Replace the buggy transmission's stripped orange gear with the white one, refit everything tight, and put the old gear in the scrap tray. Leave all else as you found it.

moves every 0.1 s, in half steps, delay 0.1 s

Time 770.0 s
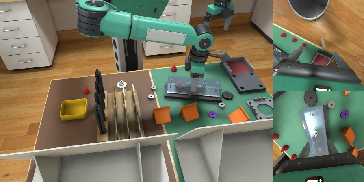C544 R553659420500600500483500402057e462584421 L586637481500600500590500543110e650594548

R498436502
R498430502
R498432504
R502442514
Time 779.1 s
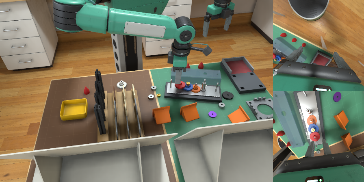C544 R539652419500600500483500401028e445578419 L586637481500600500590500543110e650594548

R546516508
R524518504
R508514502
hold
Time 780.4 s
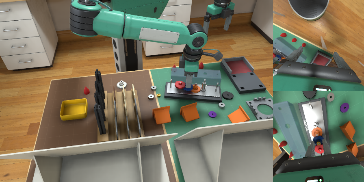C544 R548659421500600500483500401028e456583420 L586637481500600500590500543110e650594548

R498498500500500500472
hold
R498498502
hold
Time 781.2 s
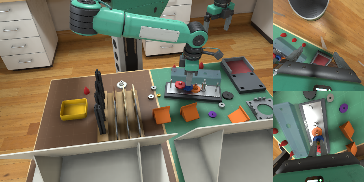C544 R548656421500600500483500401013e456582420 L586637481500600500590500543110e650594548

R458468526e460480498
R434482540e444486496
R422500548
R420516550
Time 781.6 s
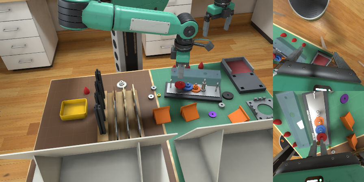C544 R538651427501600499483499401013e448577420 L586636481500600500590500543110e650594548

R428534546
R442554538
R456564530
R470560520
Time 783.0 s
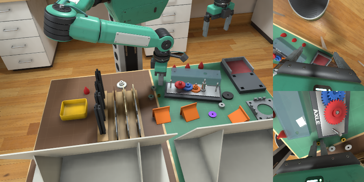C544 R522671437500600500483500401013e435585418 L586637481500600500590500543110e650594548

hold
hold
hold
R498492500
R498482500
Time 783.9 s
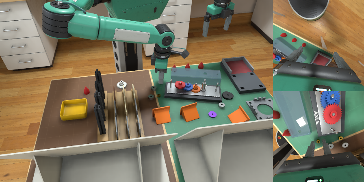C544 R522665437500600500483500401028e435582419 L586637481500600500590500543110e650594548

R540430468
R558458450e548486502
R566490444e558502500
R558508450e558512500
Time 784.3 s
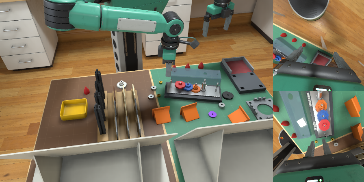C544 R530652430500600500483500401028e440577420 L586636481500600500590500543110e650594548

R540516468
R520520484
R506516492
R500508498
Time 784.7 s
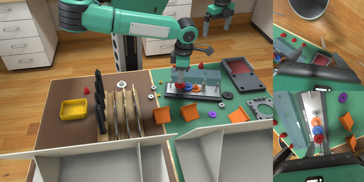C544 R540655422500600500483500401028e449579420 L586637481500600500590500543110e650594548

hold
hold
hold
R498506500
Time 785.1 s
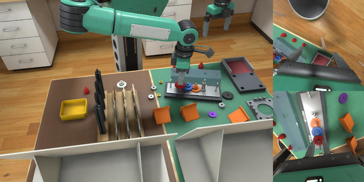C544 R540656422500600500483500401028e449580419 L586637481500600500590500543110e650594548

R498512500
R498514500
R498508500
R498504502
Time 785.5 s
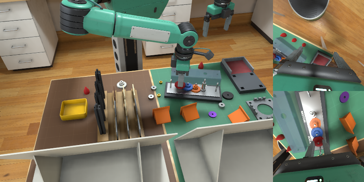C544 R540658422500600500483500401028e449581419 L586637481500600500590500543110e650594548

R498502502
hold
hold
R498498500500500500472
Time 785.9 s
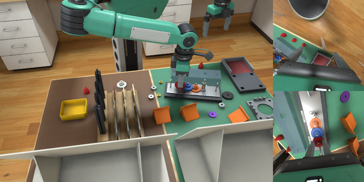C544 R540659422500600500483500401028e449581419 L586637481500600500590500543110e650594548

hold
hold
hold
R498494502
R498488502
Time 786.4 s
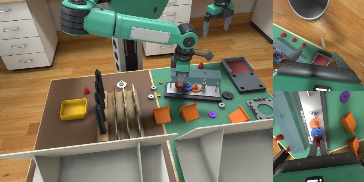C544 R540659422500600500483500401013e449581419 L586637481500600500590500543110e650594548

R498478500
R498470500
R494464494
R488462482
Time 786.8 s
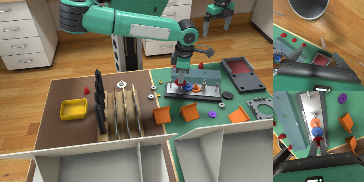C544 R540654422500600500483500401013e449580419 L586637481500600500590500543110e650594548

R478476464
R470502446
R466532440
R470558446
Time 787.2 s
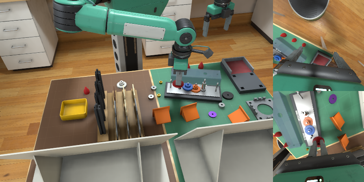C544 R535652413500600500483500401013e444579419 L586637481500600500590500543110e650594548

R476566460
R482558472e500530496
R488544482e502520498
R494530494
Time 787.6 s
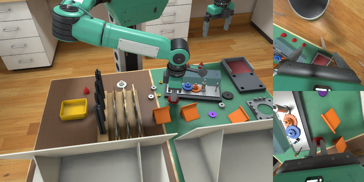C544 R531664405500600500483500401013e442586418 L586637481500600500590500543110e650594548

R498522500
R500510500
R498504500
R498500502
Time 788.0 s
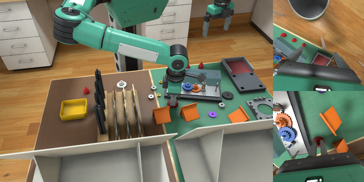C544 R531669404500600500483500401013e442588418 L586637481500600500590500543110e650594548

R498500502
hold
hold
R498500502500500500515
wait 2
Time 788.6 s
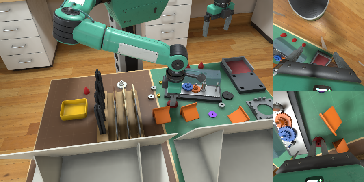C544 R531669404500600500483500401027e442588418 L586637481500600500590500543110e650594548

hold
R498492500
R498480500
R504468506500500500506
R512460514
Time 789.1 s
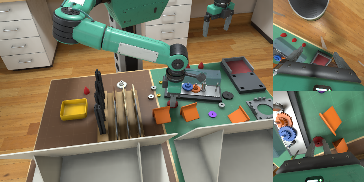C544 R531668404500600500483500401028e442587418 L586637481500600500590500543110e650594548

R522454524
R532444534
R542450544
R552466554
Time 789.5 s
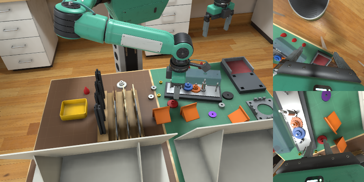C544 R535658408500600500483500401034e445583419 L586637481500600500590500543110e650594548

R552488552
R542506542
R528516530
R514518516
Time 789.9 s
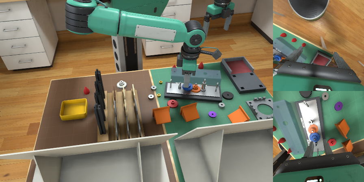C544 R546655418500600500483500401034e454581420 L586637481500600500590500543110e650594548

R504514508
Re502502500
hold
hold
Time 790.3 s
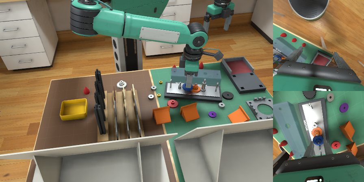C544 R548658421500600500483500401034e457582420 L586637481500600500590500543110e650594548

hold
R498506500
R498512500
R498512502
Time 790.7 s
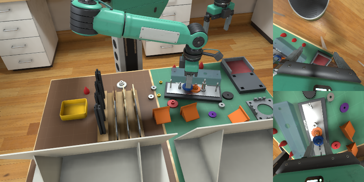C544 R548659420500600500483500401034e457582420 L586637481500600500590500543110e650594548

R498508502
R498504502
R498502500
hold
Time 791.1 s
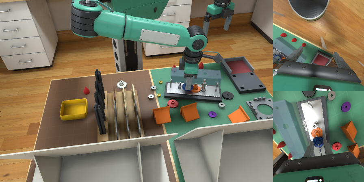C544 R548661421500600500483500401034e457584420 L586637481500600500590500543110e650594548

R498498500498500500466
hold
R498498502
hold
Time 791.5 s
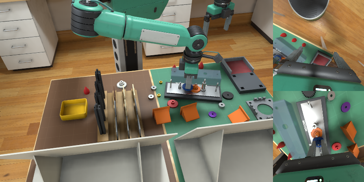C544 R548661420500600499483499401019e457583420 L586637481500600500590500543110e650594548

R498492502
R498484500
R498470500
R498458502
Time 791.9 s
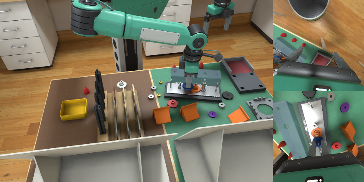C544 R548659420500600499483499401018e457583420 L586637481500600500590500543110e650594548

R502452494
R512456478
R524476456
R536512438
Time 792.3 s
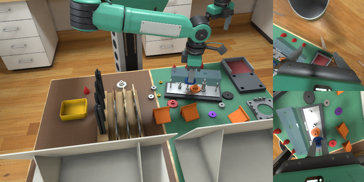C544 R550650417500600499483499401018e457579421 L586636481500600500590500543110e650594548

R542544428
R542562428
R534564440
R524558454
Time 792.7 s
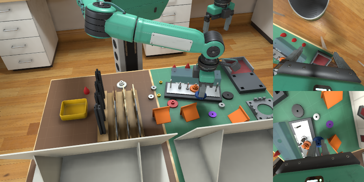C544 R558660403499600500483500401018e467586422 L586637481500600500590500543110e650594548

R514544472498500498500
R506528488
R500516498
R498508500
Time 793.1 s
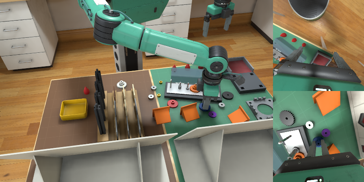C544 R562668398500600500483500402018e473593424 L586637481500600500590500543110e650594548

hold
R498500502
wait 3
R498500502500500500516
hold
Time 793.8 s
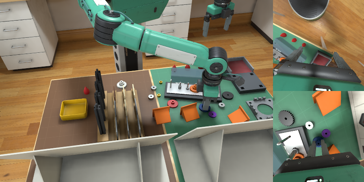C544 R562669398500600499483499402018e474594424 L586637481500600500590500543110e650594548

hold
hold
R496490500
R496480500
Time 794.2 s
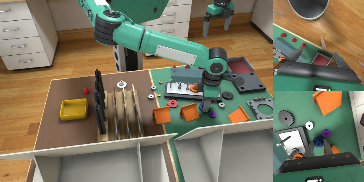C544 R562669398500600500483500401034e474594424 L586637481500600500590500543110e650594548

R496466506500500500494
R494450514e494470500
R492432526e486454500
R488420540
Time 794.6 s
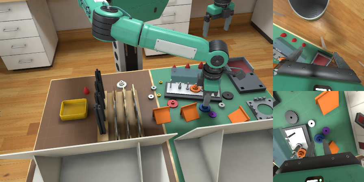C544 R561661400500600499483499402028e472590423 L586637481500600500590500543110e650594548

R482430556
R476456574
R476494578
R482526558
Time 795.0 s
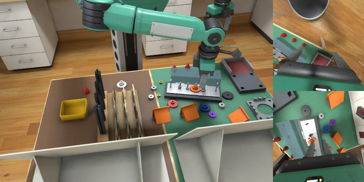C544 R557650412500600499483499401028e466580423 L586636481500600500590500543110e650594548

R488542536
R492540520
R496524510
hold
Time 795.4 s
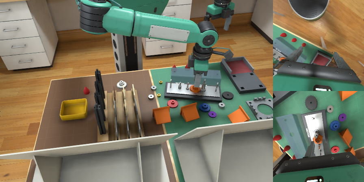C544 R556657419500600499483499401028e464582422 L586637481500600500590500543110e650594548

hold
hold
R496506500
R496512500
R498514502
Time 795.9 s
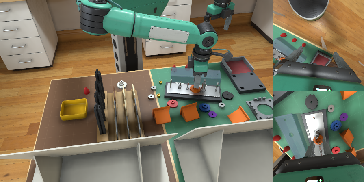C544 R556658419500600500483499401028e464583422 L586637481500600500590500543110e650594548

R498508502500500498500
R498504502
hold
R498500500
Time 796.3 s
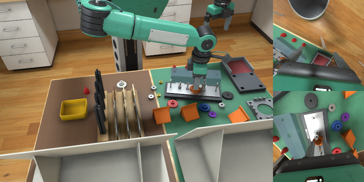C544 R555661419500600500483500402028e464584421 L586637481500600500590500543110e650594548

R498500500500500500472
hold
R498498502
hold
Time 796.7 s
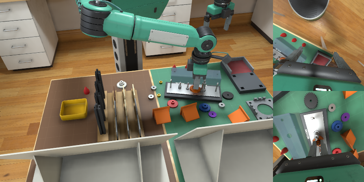C544 R556661419500600500483500401013e464585421 L586637481500600500590500543110e650594548

R498492502
R498484502
R498474500
R496464500
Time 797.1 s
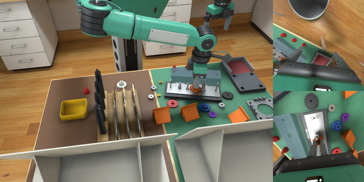C544 R556660419500600500483500401013e464584422 L586637481500600500590500543110e650594548

R496456500
R498454502
R488456502
R468458506
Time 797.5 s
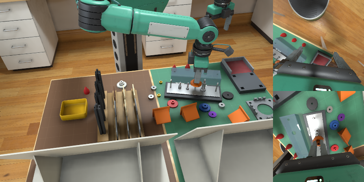C544 R555652419500600500483500401013e463580422 L586637481500600500590500543110e650594548

R438468510
R408484514e416482490
R388500518e400486492
R384506520
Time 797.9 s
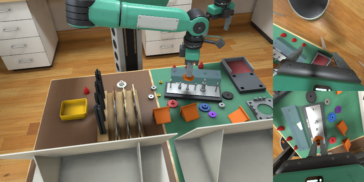C544 R544646421501600499483499401013e451576421 L586637481500600500590500543110e650594548

R386514518
R390528518
R398546518
R406564518
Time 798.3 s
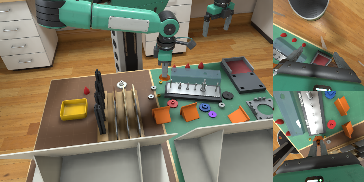C544 R521649424501600499483499401013e429576420 L586636481500600500590500543110e650594548

R420568514
R440560510
R460546508
R482530506e492512500
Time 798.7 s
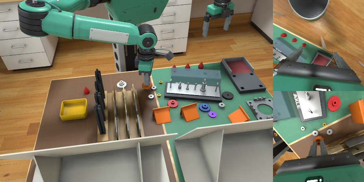C544 R505662427500600499483500401013e415583422 L586636481500600500590500543110e650594548

R496516502e504504498
R502506500e508500498
R500502502
hold
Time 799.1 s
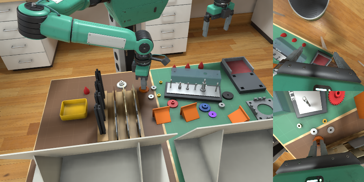C544 R502667427500600499483499401013e414584422 L586637481500600500590500543110e650594548

hold
hold
R498500500500500500515
hold
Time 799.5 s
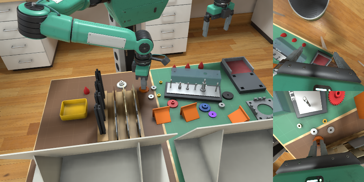C544 R502667427500600499483499401013e414584422 L586637481500600500590500543110e650594548

hold
R500498502
R500494502
R500484502
R500470502
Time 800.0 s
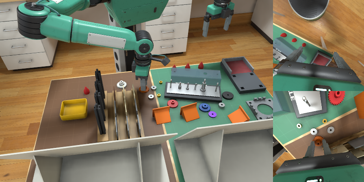C544 R502667427500600499483499401028e414584422 L586636481500600500590500543110e650594548

R500458502
R492454504500508500500
R478458508500520500500
R456468516500534500500
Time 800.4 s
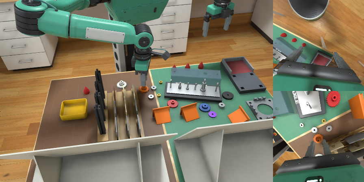C544 R502660427500600499481499402028e412581423 L586637481500600500590500543110e650594548

R432482524500544500500
R416496532502548500500e422504532
R414506532502548500500e420508536
R426516528500548500500e430512534
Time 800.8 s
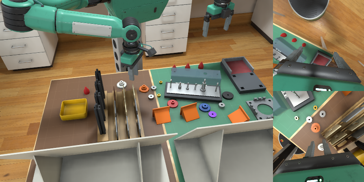C544 R490656432500600500454500411028e399580428 L586636481500600500590500543110e650594548

R446530520500550500500
R470534512500546502500
R486532506500540502500
R496522504500528500500
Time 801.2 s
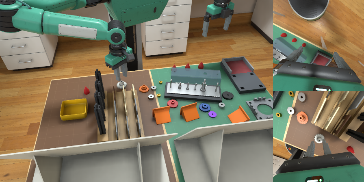C544 R478661436501600500426500433028e387583433 L586636481500600500590500543110e650594548

R500510502500514500500
hold
hold
hold
